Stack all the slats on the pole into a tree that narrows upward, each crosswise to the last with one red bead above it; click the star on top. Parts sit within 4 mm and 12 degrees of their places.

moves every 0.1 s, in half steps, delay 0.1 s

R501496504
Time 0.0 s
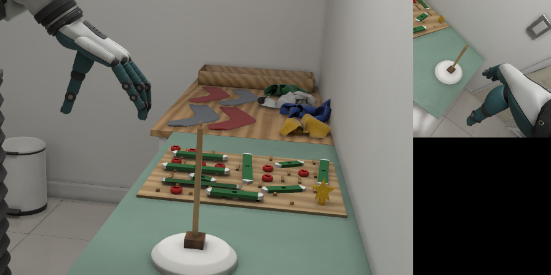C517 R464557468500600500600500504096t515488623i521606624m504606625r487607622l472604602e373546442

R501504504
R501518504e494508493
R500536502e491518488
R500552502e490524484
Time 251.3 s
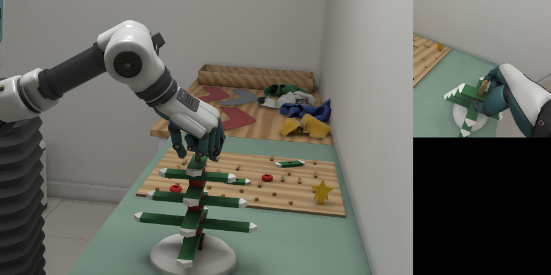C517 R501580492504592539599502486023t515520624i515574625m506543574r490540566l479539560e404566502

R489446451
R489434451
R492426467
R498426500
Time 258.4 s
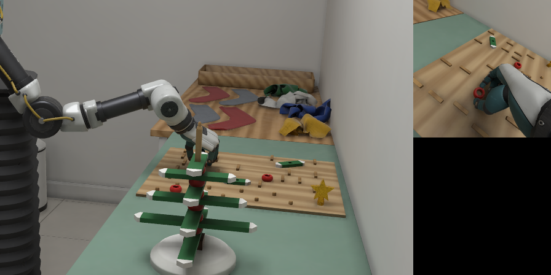C517 R504628624496594534599500511015t515526624i515568625m506543574r490540566l479539560e403596602

Rt500501500i500498500
Rt500508498i501492498m500500498r500500499l500500499
Rt501514496i502486496m500500497r500500497l501500497
Rt501516495i502484495m500500497
Rt501516496i502483495m500500497r500500497l501501497
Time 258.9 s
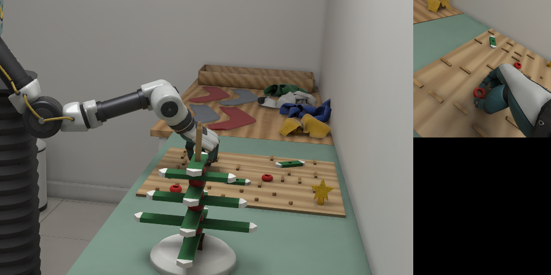C517 R504628624496594534599500511012t515528624i515566625m506543572r490540565l479539559e403596602

Rm500500497r500500497l501500497
Rt502516496m500500497l500500498
Rm500500497r500500497l500500498
R498494500
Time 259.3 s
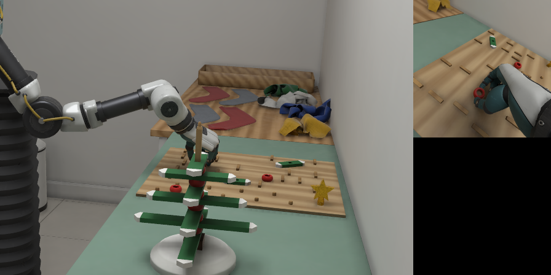C517 R504628624496594534599500511012t515528624i515566625m506544569r490540561l479539555e403596602

R499484502m500500497r500501497l500501498
R498468500
R497444497500502500500m500500497l500501498
R495428489500506500500
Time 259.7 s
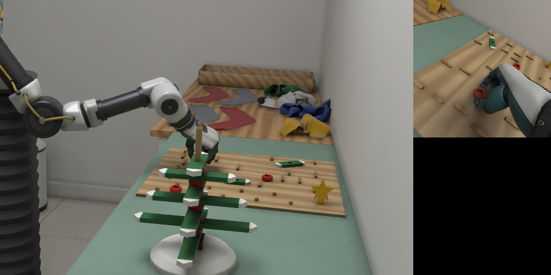C517 R504626624496594534599500511012t515528624i515566625m506544565r490541558l479540553e403596602

R495426468500512498500m500501498r500501499l500501499
R494434446500520500500
R491438424500530500500
R490436412500536500500m500501500r499501499
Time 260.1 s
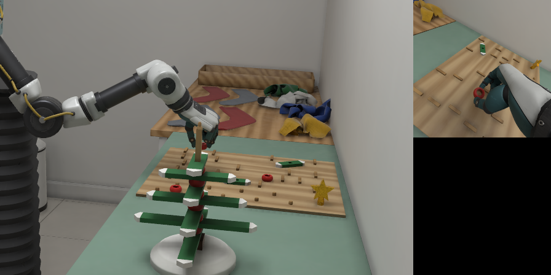C517 R504612618499594534600500502012t515528624i515566625m506544563r490542557l478541551e404595599

R488436404500538500500
R488436402500538500500
R488436402500538500500
R490434402500540500500
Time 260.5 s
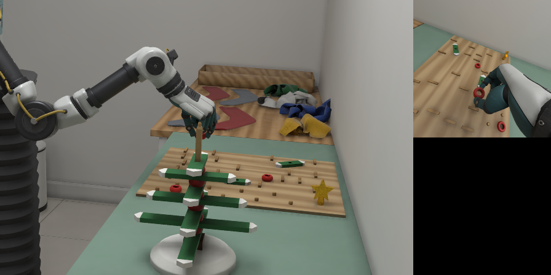C517 R502600599509594534597500476012t515528624i515566625m506545563r490542556l478542551e404594586

R490434404498540500500
R490434404498538500500
R488434404500538500500
R488434402500538500500
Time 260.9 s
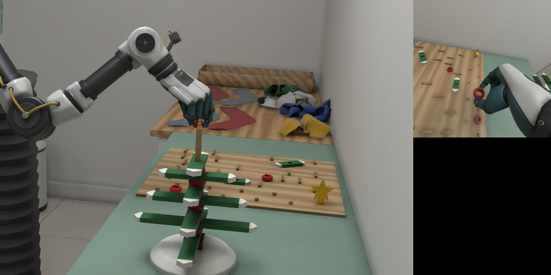C517 R501587578517594530587500450012t515528624i515566625m506545563r490542556l478542551e405589571

R490436402500540500500
R490436404500540500500
R489436406500538500500
R488434404498538500500
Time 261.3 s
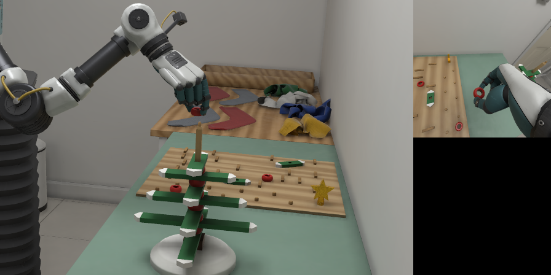C517 R499575558525594524570500428012t515528624i515566625m506545563r490542556l478542551e406580557

R490438404498540500500
R490442404498540500500
R490450404500540500500
R488456404500538500500t501516495r500501500
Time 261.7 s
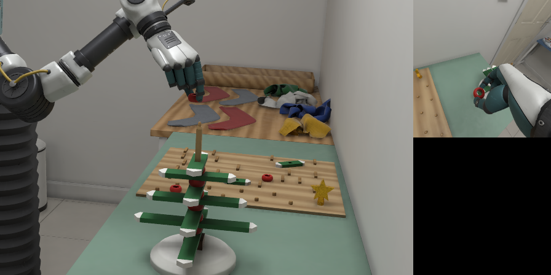C517 R498563537530594516547500412012t515528624i515566625m506545563r490542556l478542551e409570550

R490464404500538500500
R490472404498540500500
R490480404498540500500
R490486406498540500500
